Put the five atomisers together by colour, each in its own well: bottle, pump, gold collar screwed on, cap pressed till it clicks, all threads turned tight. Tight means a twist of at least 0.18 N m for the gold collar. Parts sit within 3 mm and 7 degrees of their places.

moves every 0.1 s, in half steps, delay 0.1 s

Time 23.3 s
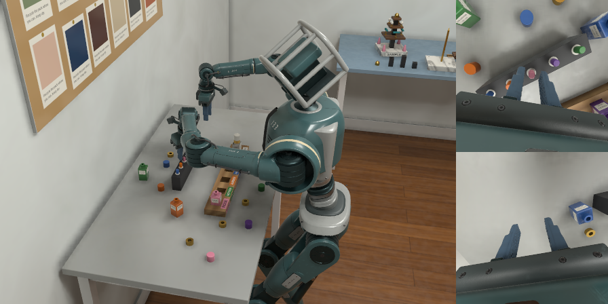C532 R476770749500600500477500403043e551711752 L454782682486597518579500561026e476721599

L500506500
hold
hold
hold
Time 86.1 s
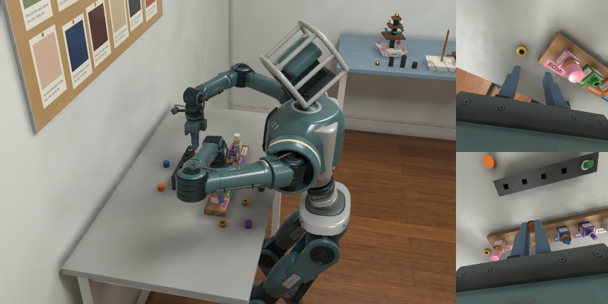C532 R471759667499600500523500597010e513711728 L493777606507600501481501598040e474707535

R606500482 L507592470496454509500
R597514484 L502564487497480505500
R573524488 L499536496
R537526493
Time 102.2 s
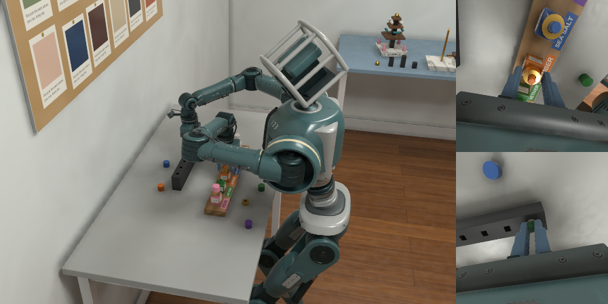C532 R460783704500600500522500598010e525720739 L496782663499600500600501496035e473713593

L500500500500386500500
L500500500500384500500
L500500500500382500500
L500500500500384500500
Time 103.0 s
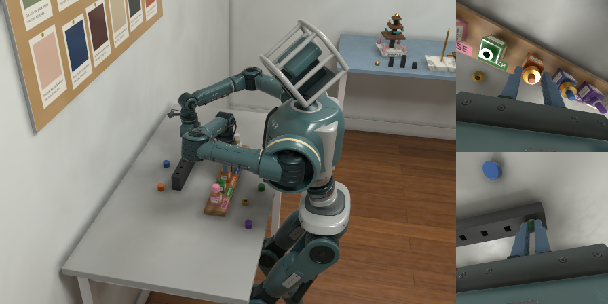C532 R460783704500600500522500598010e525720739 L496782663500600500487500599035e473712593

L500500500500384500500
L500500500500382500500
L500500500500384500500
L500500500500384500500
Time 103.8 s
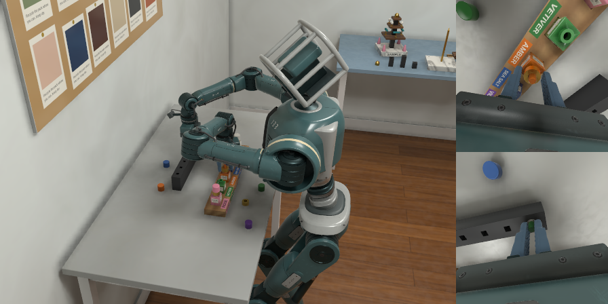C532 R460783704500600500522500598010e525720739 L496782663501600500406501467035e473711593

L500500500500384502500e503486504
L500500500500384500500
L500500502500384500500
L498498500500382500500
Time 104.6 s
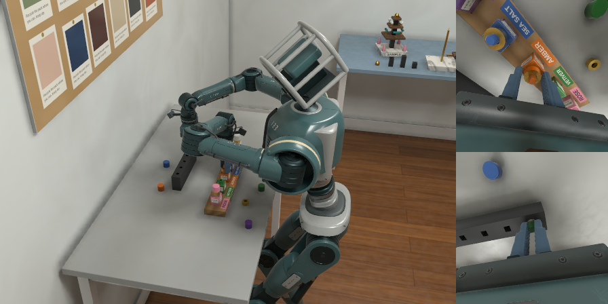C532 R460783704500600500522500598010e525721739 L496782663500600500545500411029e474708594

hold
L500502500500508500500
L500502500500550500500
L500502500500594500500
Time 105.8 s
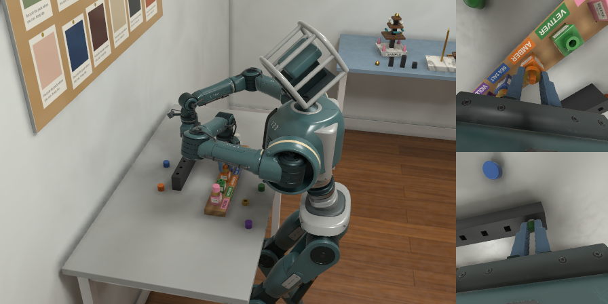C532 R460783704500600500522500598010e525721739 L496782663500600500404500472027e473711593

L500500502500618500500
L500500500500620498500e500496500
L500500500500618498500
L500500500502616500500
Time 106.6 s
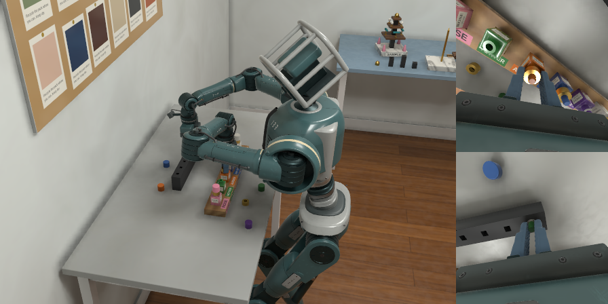C532 R460783704500600500522500598010e525720739 L496782663500600499492501600027e473712593

L500500500500616500500
L500500500502616500500
L500500500502618498500
L500500500500618498500
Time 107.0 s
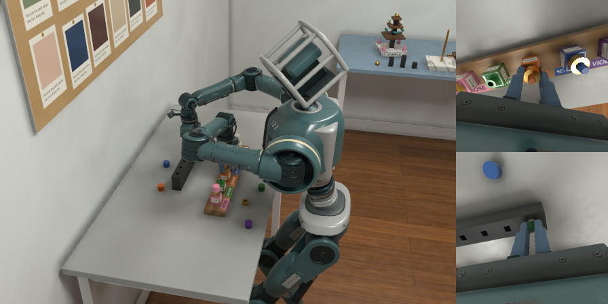C532 R460783704500600500522500598010e525720739 L496783663500600500572500569027e473713593

L500500500500618500500
L500500500500610500500
L500500500500568500500
hold
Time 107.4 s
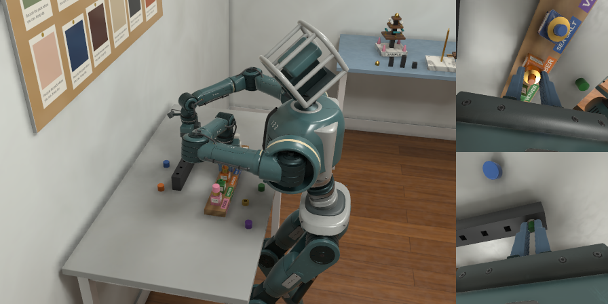C532 R460783704500600500522500598010e525720739 L496783663500600500600500494027e473713593

hold
L500500500500500500500
L500500500500500500510
L500500500500500500509
hold
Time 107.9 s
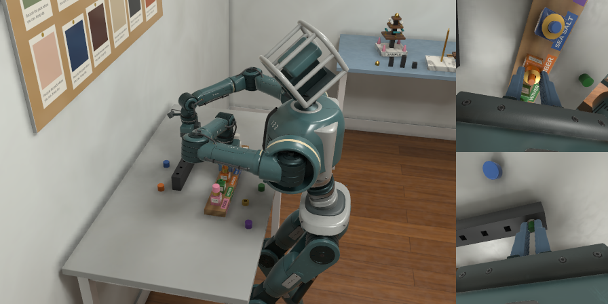C532 R460783704500600500522500598010e525720739 L496783663500600500600500491029e473713593

hold
L500500500500492500500
L500500500500452500500
L500500500500408500500
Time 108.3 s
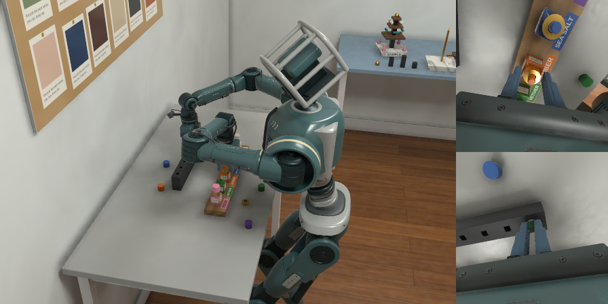C532 R460783704500600500522500598010e525720739 L496783663500600500600500493036e473713593

L500500500500386500500e500494502
Re500502500 L500500500500382500500
L500500500500384500500e500498500
L500500500500382500500
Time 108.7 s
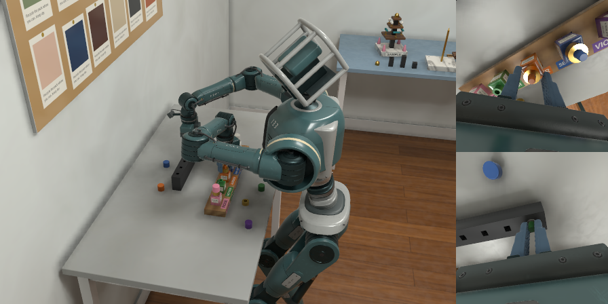C532 R460783704500600500522500598010e525720739 L496783663500600500576500565036e473713593

L500500500500382500500
L500502500500382500500
L500500500500384500500
L500500500500384500500
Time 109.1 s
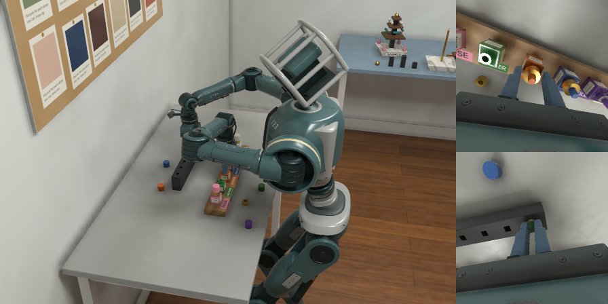C532 R460783704500600500522500598010e525720739 L496783663500600500496500600036e473713593

L500500500500382500500e503490506
L500500500498384500500
L500498500498382500500
L500498502500382502500
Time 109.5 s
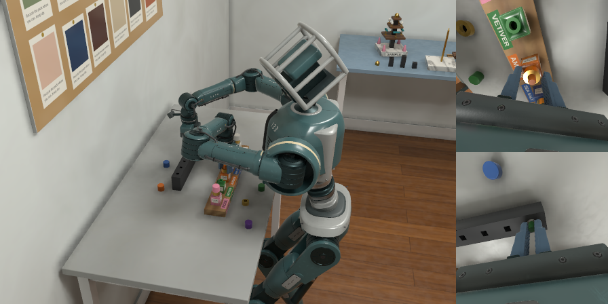C532 R460783704500600501522500598010e525722739 L496783663500600500421501561036e474711593

L500500500500384502500
L500500500500382500500
L500500500500382500500
L500500500500382500500e498502500
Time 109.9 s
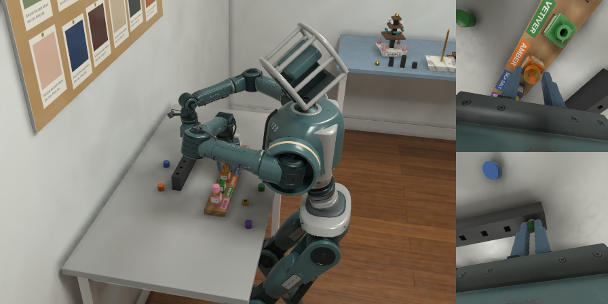C532 R460783704500600500522500598010e525722739 L496782663501600500403501476036e474710593

L500500500500384500500
L500502500500384502500
L500502500498384500500
L500500500498390500465
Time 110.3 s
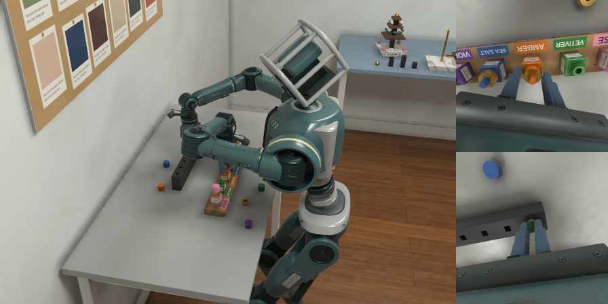C532 R460783704500600500522500598010e525720739 L496783663500600501457501410036e474710593

L500500500500430500500
L500500500500476500500
hold
L500500500500508500500
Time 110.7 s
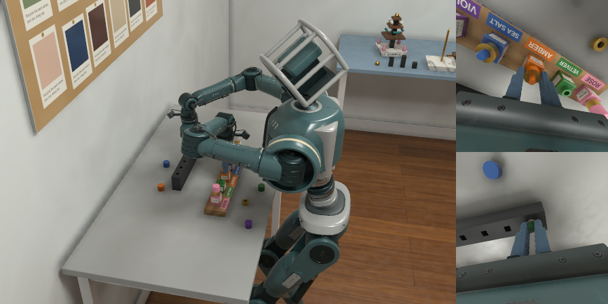C532 R460783704500600500522500598010e525720739 L496783663500600500509500400027e474709593

L500500500500550500500
L500500500500594500500
L500500500500612500500
L500500500500614500500
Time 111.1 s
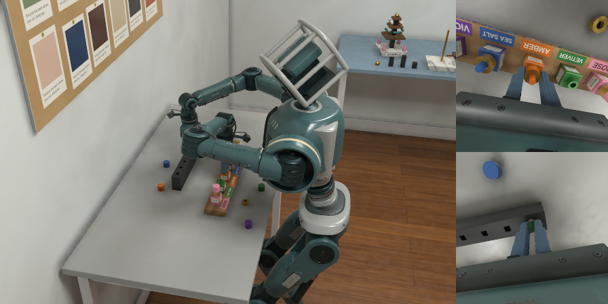C532 R460783704500600500522500598010e525720739 L496783663500600500472500404027e474710593

L500500500500616500500
L500500500500616498500
L500500500500618498500
L500500500502616498500
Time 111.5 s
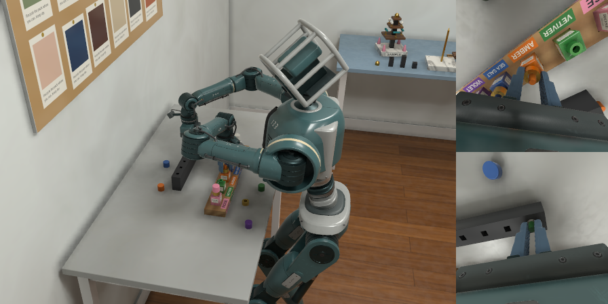C532 R460783704500600500522500598010e525720739 L496783663500600500408500460027e474711593

L500500500502614500500
L500500500500618500500
L500498500500616500500
L500498500500614498500
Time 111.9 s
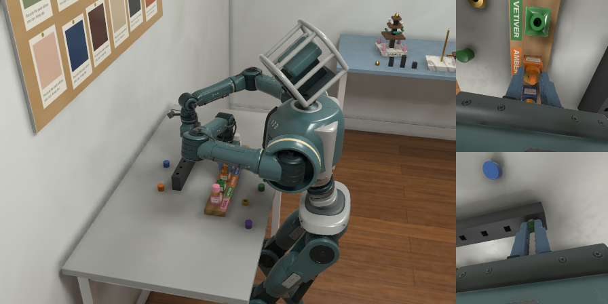C532 R460783704500600500522500598010e525720739 L496783663500600500411500546027e473712593

L500500500500616498500
L500500500500616500500
L500500500500616500500
L500500500500618498500
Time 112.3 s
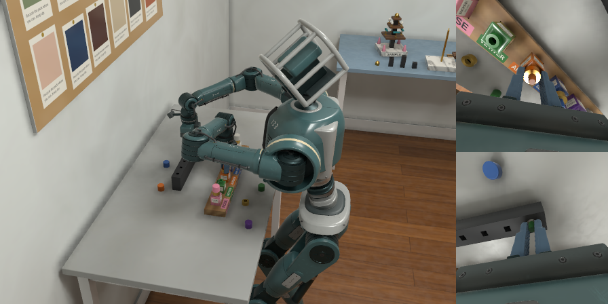C532 R460783704500600500522500598010e525720739 L496783663500600500478500597027e473712593

L500500500500618498500
L500500500500614500500
L500500500500606500500
L500498500500596500500
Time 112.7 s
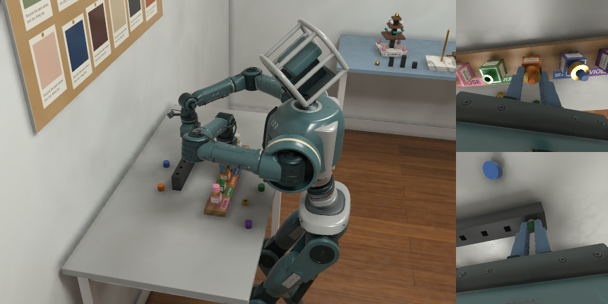C532 R460783704500600500522500598010e525720739 L496783663500600500561500579027e473713593

L500498500500586500500
L500500500500574500500
L500500500500562500500
L500500500500552500500
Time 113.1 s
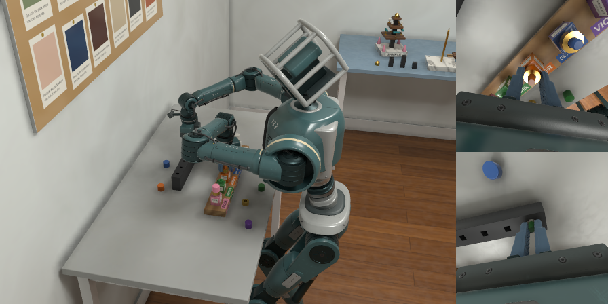C532 R460783704500600500522500598010e525720739 L496783663499600500596501528028e473713593

L500500500500530500500
hold
hold
L500500500500500500510
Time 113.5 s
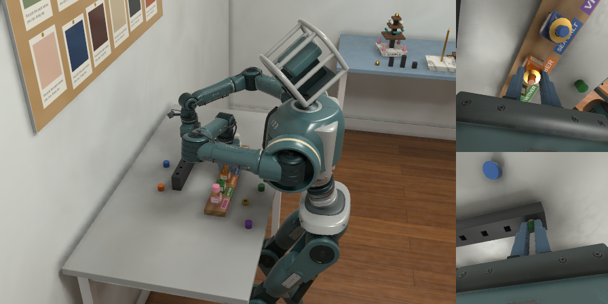C532 R460783704500600500522500598010e525720739 L496783663499600500600501504027e473713593

L500500500500500500508
hold
hold
L500500500500492500500
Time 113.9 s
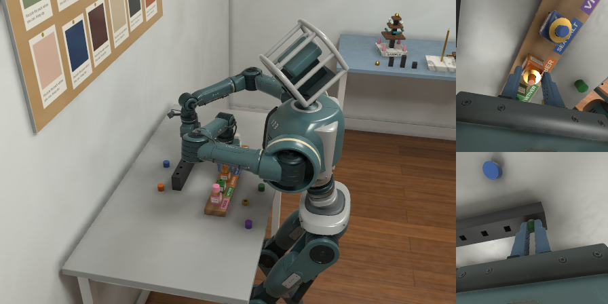C532 R460783704500600500522500598010e525720739 L496783663499600500600501504035e473713593

L500500500500452500500
L500500500500408500500
Re500502500 L500500500500386500500e501494504
L500500500500392500465
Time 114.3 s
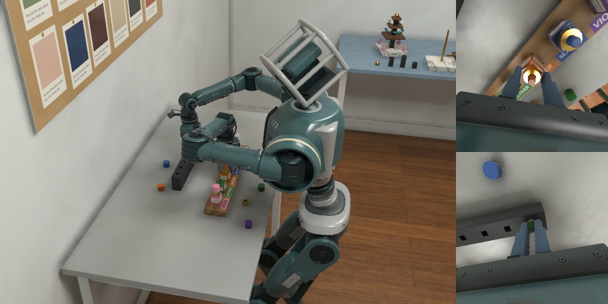C532 R460783704500600500522500598010e525720739 L496783663499600500592500539035e473713593

L500500500500432500500
hold
hold
L500500500500506500500
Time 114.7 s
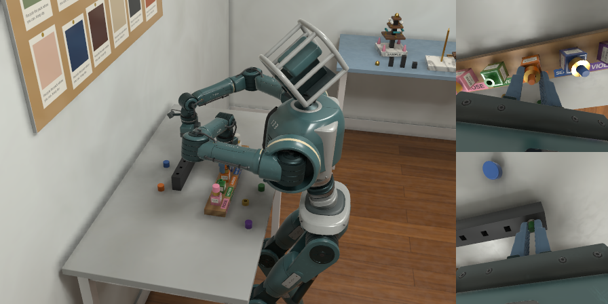C532 R460783704500600500522500598010e525720739 L496783663500600500560500580027e473712593

L500500500500530500500
L500500500500552500500
L500500500500554500500
L500500500500548500500
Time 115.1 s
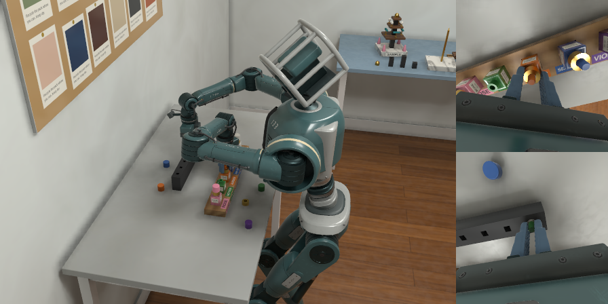C532 R460783704500600500522500598010e525720739 L496783663500600500575500566027e473712593

L500500500500538500500
L500500500500530500500
L500500500500518500500
hold
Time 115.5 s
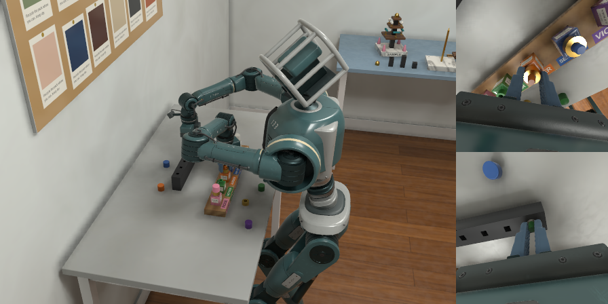C532 R460783704500600500522500598010e525720739 L496783663500600500591500542027e473713593

hold
L500500500498502500510
L500500500498502500509
L500500500500500500500
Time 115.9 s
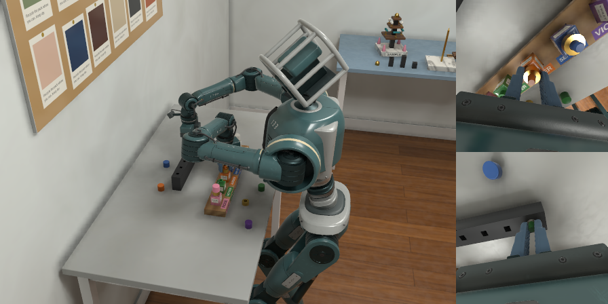C532 R460783704500600500522500598010e525720739 L496783663499600500592501539032e473713593

hold
R500496500 L500494500
R500480500 L500466500
R500456500 L499438496
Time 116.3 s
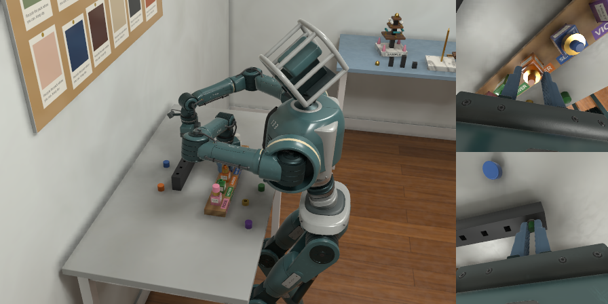C532 R460783704500600500522500598010e525720739 L496782663500600500592500539035e473712593

R502422498 L492434471500498500500
R508402488 L483448440500494500500
R526418452 L473472409500490500500
R546448418 L464494387500486498500
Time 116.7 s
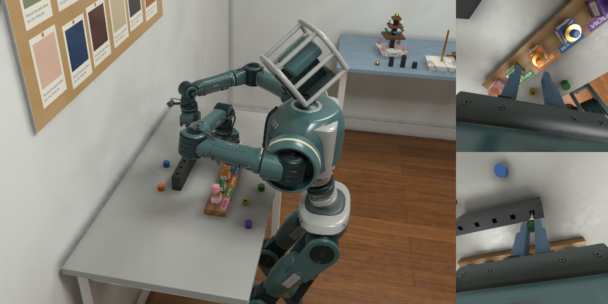C532 R460767703499600500522500598010e526714740 L494770657499600500591500541035e471705585

R558474397 L462504377500486498500
R563488390 L462504375498486500500
R563494390 L464504376498488500500e516496371
R563494392e460490463 L465504378498488498500e528498370
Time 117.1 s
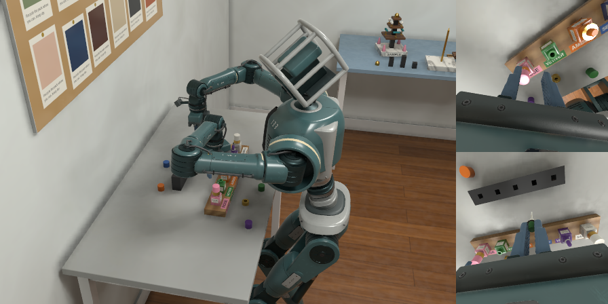C532 R472760682499600501522499598010e522712737 L486769631499600501586500550035e469705558

R563494392 L462502377500486498500e543500370
R562494395 L463502379500486500500
R560504397 L463504379498486500500
R552516409 L463504379498486500500
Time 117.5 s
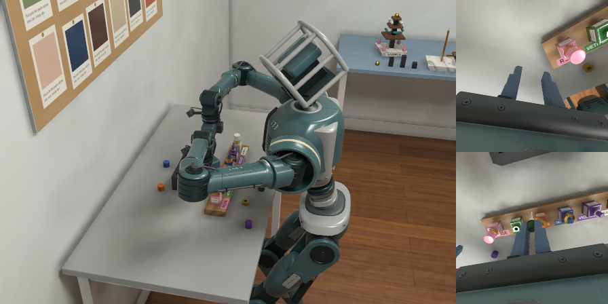C532 R485758658499600501522499598010e512709727 L477769604500600501581500559035e478705529

R532524443 L464502385500488500500
R514526475 L468502394500488500500
R503518495 L475502423498490500500
L485502454
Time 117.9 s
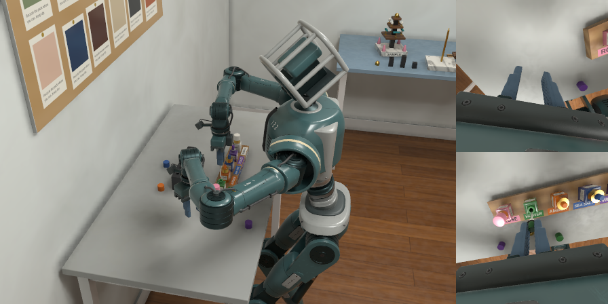C532 R492763644500600501522500598010e505711718 L469770578500600501575500566035e494709507

L492500479
R500500500
hold
hold
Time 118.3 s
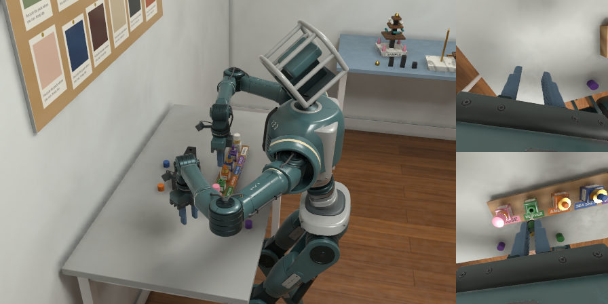C532 R492764644500600500522500598010e505711718 L467770572500600500574500568035e498710504

hold
R500514500
R498528498
R498540500
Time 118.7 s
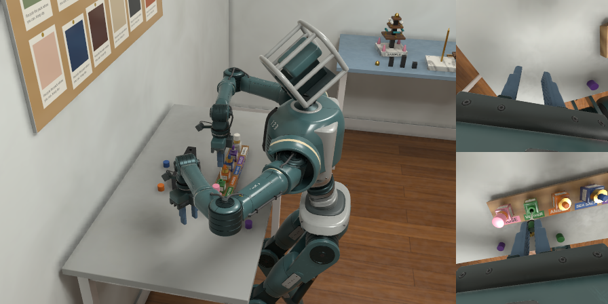C532 R492765644500600500522500598010e505712718 L467770572500600500574501568035e498710504

R500546500
R500548500
R500548500
R500536500
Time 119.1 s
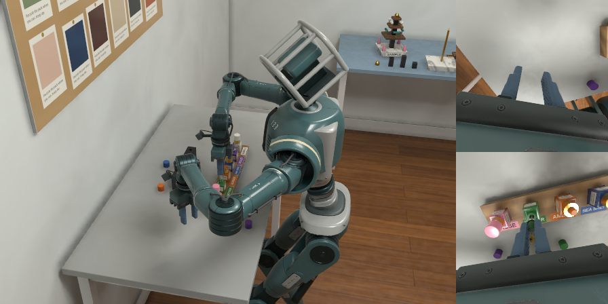C532 R492775644500600500522500598010e505717718 L467770572500600500574501568035e498710504

R500524500
hold
hold
R500502500500500500511
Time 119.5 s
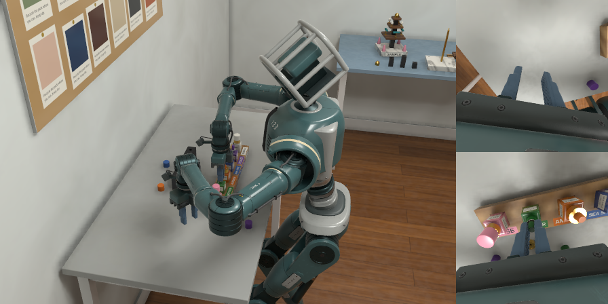C532 R492780644500600500522500598010e505721718 L467770572500600500574501568035e498710504

hold
hold
hold
hold
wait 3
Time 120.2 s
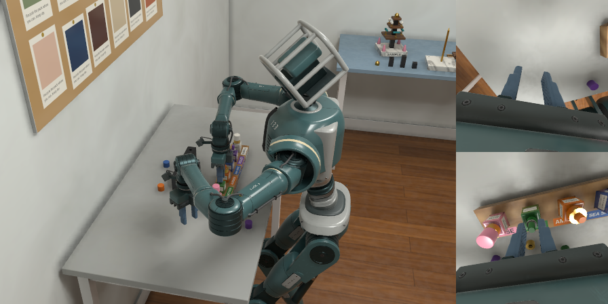C532 R492780644500600500522500598021e505721718 L467770572500600500574501568035e498710504

R500496500500500500519
R500474500
R495456505
R463468531
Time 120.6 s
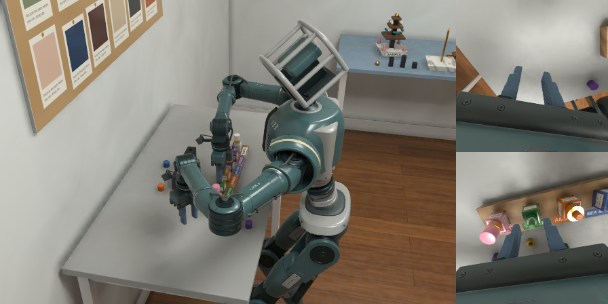C532 R492777644499600500522500598040e505720718 L467770572500600500574501568035e498710504

R430488560
R411504576500502498500
R405512579
R405516581e516496521
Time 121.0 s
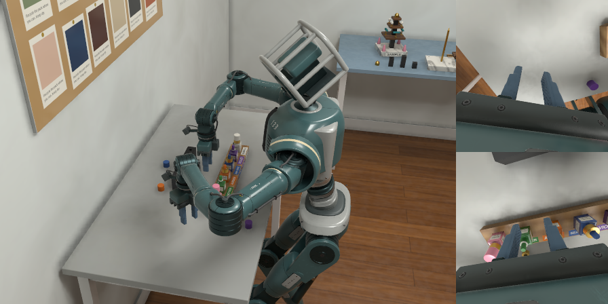C532 R477775658501600500522500597040e509717724 L467770572500600500574501568035e498710504

R404516583e508498511
R403516581 Le502494498
R403516581500500502500
R403518581
